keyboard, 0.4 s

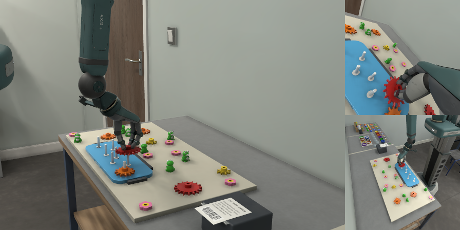R -140 407 1111, 1 100 0, 78 -1 62, 12, tips 16 33 125, 24 62 126, 7 60 125. Base. Camera 503, 0 27 96, 100 0 0

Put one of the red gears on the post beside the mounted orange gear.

> a2 f3 w1 x12
